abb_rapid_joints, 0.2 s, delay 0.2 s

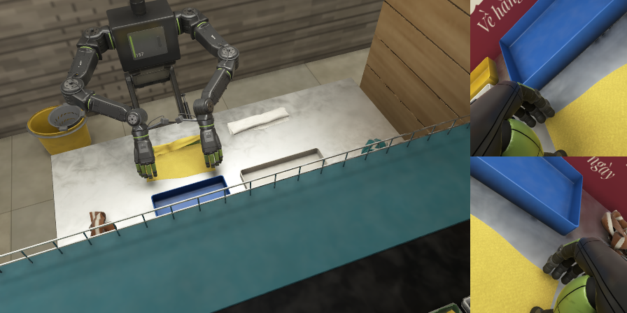R joints 86 27 -93 76 -125 66 -116, 647 -134 892, 0 0 -100, 99 -12 0, 46, tips 15 16 124, 21 77 125, 4 77 125, -13 77 122, -28 80 110. L joints 85 18 -90 61 -118 58 -136, 681 90 893, 0 0 -100, -99 12 0, 45, tips 15 -16 124, 21 -77 125, 4 -77 125, -13 -78 121, -28 -79 109. Torso joints 376. Base. Camera 1706 -130 2164, -61 20 -77, 34 94 -2
T_ROB_R: MoveAbsJ [86.5,26.9,-92.7,75.7,-124.8,65.8,-115.7], vmax, fine, tool0;
T_ROB_R: g_MoveTo 46.1;
T_ROB_R: Set_thumb [14.8,16.3,124.4];
T_ROB_R: Set_index [21.2,77.3,125.1];
T_ROB_R: Set_middle [3.8,77.5,124.9];
T_ROB_R: Set_ring [-12.9,77.2,121.7];
T_ROB_R: Set_little [-28.0,79.7,109.6];
T_ROB_L: MoveAbsJ [85.3,18.4,-89.9,60.9,-118.1,57.6,-136.5], vmax, fine, tool0;
T_ROB_L: g_MoveTo 45.4;
T_ROB_L: Set_thumb [14.9,-16.4,124.4];
T_ROB_L: Set_index [21.5,-76.6,125.5];
T_ROB_L: Set_middle [3.7,-77.1,125.5];
T_ROB_L: Set_ring [-12.6,-77.8,121.4];
T_ROB_L: Set_little [-27.8,-79.3,109.0];
Set_torso [376.2];
Set_base [0.0,0.0,0.0];

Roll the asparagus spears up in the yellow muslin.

T_ROB_R: MoveAbsJ [86.1,26.7,-92.8,75.2,-125.0,65.3,-115.8], vmax, fine, tool0;
T_ROB_R: g_MoveTo 46.4;
T_ROB_R: Set_thumb [14.9,16.0,124.4];
T_ROB_R: Set_index [21.2,77.4,125.1];
T_ROB_R: Set_middle [3.8,76.7,125.3];
T_ROB_R: Set_little [-27.9,79.0,109.6];
T_ROB_L: MoveAbsJ [84.9,18.1,-90.1,60.4,-118.3,57.3,-136.3], vmax, fine, tool0;
T_ROB_L: g_MoveTo 45.6;
T_ROB_L: Set_thumb [15.0,-16.9,124.4];
T_ROB_L: Set_index [21.4,-76.2,125.4];
T_ROB_L: Set_middle [3.7,-77.7,125.5];
T_ROB_L: Set_ring [-12.6,-78.2,121.5];
T_ROB_L: Set_little [-27.7,-79.1,108.9];
